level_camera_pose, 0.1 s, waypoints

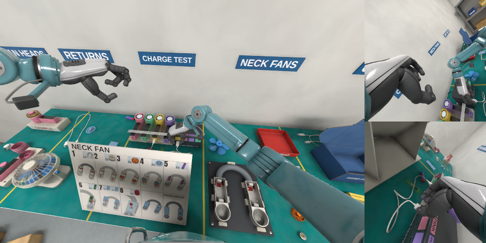R -27 526 367, -1 100 0, -100 -1 10, 23, tips 15 27 125, 21 65 126, 4 66 125. L -181 202 323, 41 87 29, -70 50 -50, 19, tips 17 -23 107, 17 -71 107, 7 -43 74. Base. Head 0 46. Camera 604, 0 72 70, 100 0 0
R493632342499600500400499510023t500500500i500500500m500500500 L455550331541587529430550450019t500500500i500500500m500500500 B500500500 E500500

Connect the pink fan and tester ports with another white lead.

R493625340499600500400499510023m501501500 Li500499500m500499499
